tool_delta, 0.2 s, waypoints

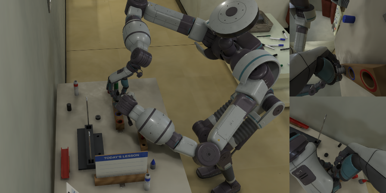R -93 1263 1605, 1 100 -2, -100 1 4, 16, tips 20 40 153, 34 77 155, 9 75 154. L -93 1313 1600, -62 58 53, -65 0 -76, 17, tips 21 -39 153, 33 -78 154, 9 -75 154. Base. Camera 1384, 2 62 78, 100 -4 0

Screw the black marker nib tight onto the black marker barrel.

R501501501499499550485t501506499i500497499m500498499 L500500500500500500485t501485496i499507498m499506498 B500500500
